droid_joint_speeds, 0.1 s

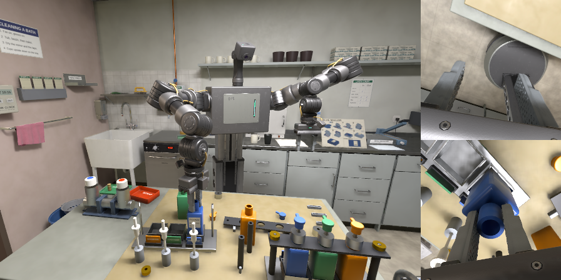R joints 101 30 -124 74 -65 17 -90, 614 -333 151, 0 1 -100, -70 71 1, 27. L joints 123 35 -119 135 -65 13 -4, 398 236 262, 0 0 -100, -18 -98 0, 60. Torso joints 834. Base. Camera 1252 -407 553, -95 19 -25, 20 98 0

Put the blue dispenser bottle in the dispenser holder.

[0.00, -0.02, -0.02, -0.02, -0.02, 0.00, 0.00, 0.65, 0.00, 0.00, 0.00, 0.00, 0.00, 0.00, 0.00, 0.45, 0.000, 0.000, 0.000, 0.00]
